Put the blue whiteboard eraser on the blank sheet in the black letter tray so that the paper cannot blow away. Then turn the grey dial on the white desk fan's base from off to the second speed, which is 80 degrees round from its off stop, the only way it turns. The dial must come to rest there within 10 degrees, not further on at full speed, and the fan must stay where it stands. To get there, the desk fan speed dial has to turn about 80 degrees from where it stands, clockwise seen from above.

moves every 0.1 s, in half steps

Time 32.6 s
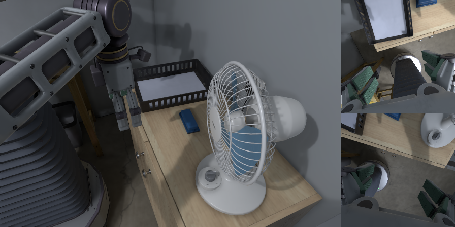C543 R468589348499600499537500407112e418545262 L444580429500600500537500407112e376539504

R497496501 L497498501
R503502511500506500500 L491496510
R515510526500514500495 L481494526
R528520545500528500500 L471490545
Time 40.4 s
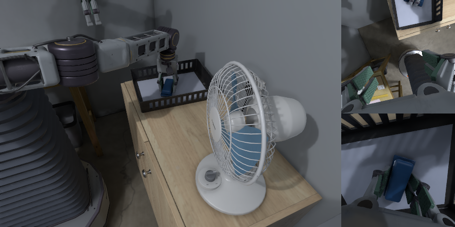C543 R493645449500600500401500517049e436565368 L420575466500600500537500407112e343541527

hold
hold
hold
hold
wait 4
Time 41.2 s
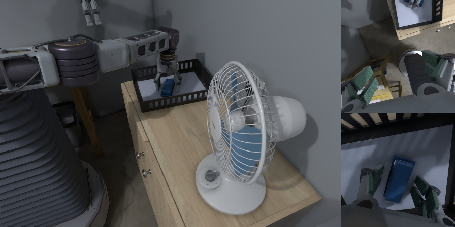C543 R493645449500600500401500517078e436566368 L420575466500600500537500407112e344541527

R495496494
hold
hold
hold
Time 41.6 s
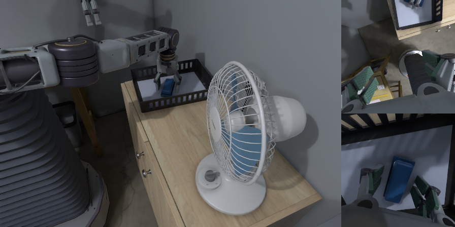C543 R493645449500600500401500517078e436565368 L420575466500600500537500407112e344541527

R505476491502502501500
R513454485504504501500
R521430479509506505500
R522416476517512512500
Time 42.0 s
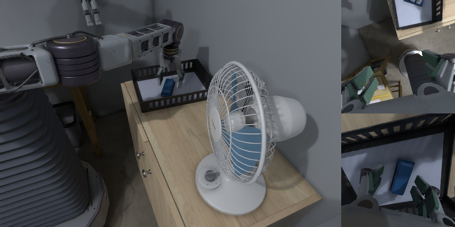C543 R496635446497600505402496521078e439562364 L420575466500600500537500407112e344541527

R512418481531522522500
R499430489543532530500
R486452498548538534500
R477470501549540537496e518532411
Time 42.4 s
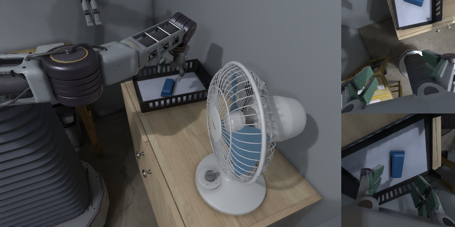C543 R497623445483593532411472536078e445561346 L420575466500600500537500407112e343541527

R475480500546542540500
R477482493541544542496
R480484485539546544500
R484484476536546545500
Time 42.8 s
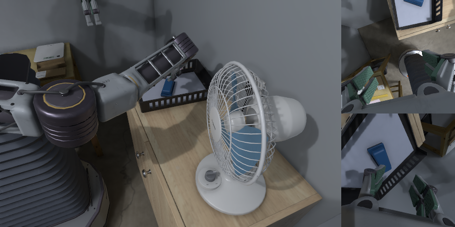C543 R492619444475569568443432547071e446570326 L420575466500600500537500407112e343541527

R491486468533546548500
R496488459530546550495
R502490448528546551500
R507492439526544550500
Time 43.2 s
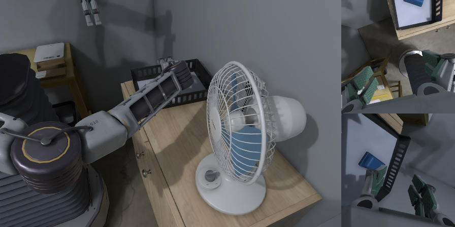C543 R491617436481547586482412544066e441579307 L420575466500600500537500407112e343541527

R512496430523544552500
R514500423523544553495
R517506413520544555500
R520512404518544556500
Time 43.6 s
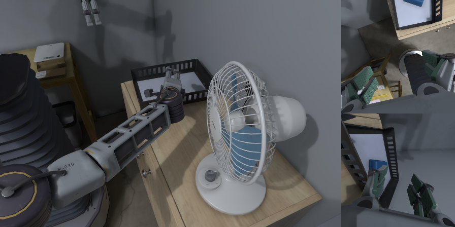C543 R495617420497527596530408527061e431585288 L420575466500600500537500407112e343541527

R522514398517542554500
R523518394517540552496
R521522393514538549500
R519522395513536546500
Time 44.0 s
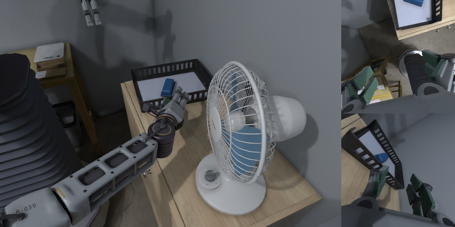C543 R500621394521519596570429499057e420585272 L420575466500600500537500407112e343541527

R519522395511536543500
R517524392509534543496
R517522392508532540500
R515522394509530538500
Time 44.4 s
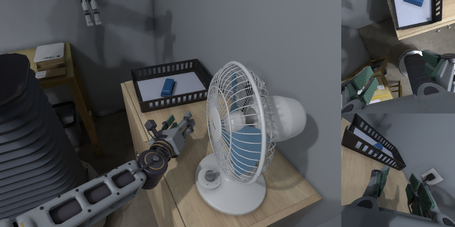C543 R504627371538522590586455475053e410579260 L420575466500600500537500407112e344541527

R515520394507530536500
R516518392508530534497
R516512392507530532500
R517510392507528530500
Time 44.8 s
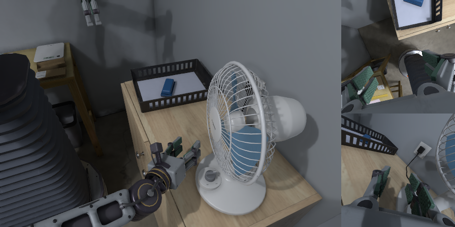C543 R508631350550528582586476456050e403570253 L421575466500600500537500407112e344541527

R519502393508528528500
R521498395507528525500
R520492410504524520500
R519488426503518516500
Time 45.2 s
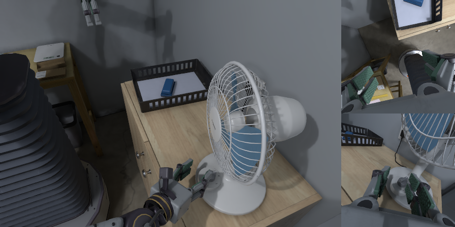C543 R513631326560535572578496437050e399560249 L420575466500600500537500407112e344541527

R514486450503512509500
R508488469503508505500
R502492486
hold
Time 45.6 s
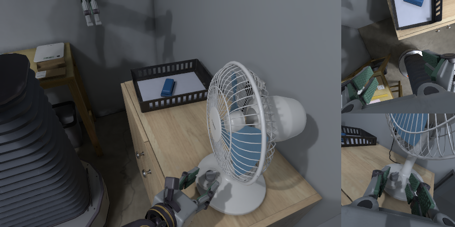C543 R515629320562536569574500433050e398557248 L421575466500600500537500407112e344541527

hold
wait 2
R495498503
R494498505
R496496505
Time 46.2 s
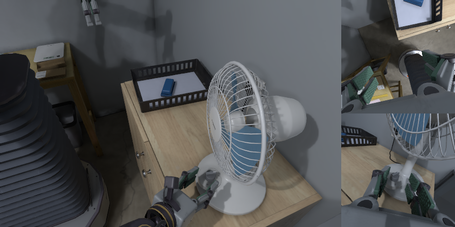C543 R515630321562536570574500433050e398558248 L421575466500600500537500407112e344541527

R497496503
hold
hold
R503500511
R512506523500498500500
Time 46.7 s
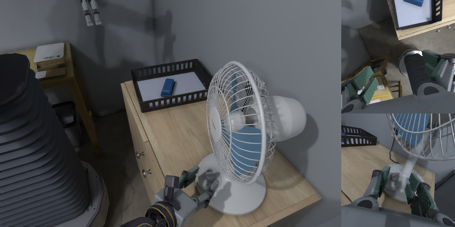C543 R516630322562536570575500433050e399559249 L420575466500600500537500407112e344541527

R519510533497494501500
R523512539497492501500
R521510538497494501500
R519510533497496501500
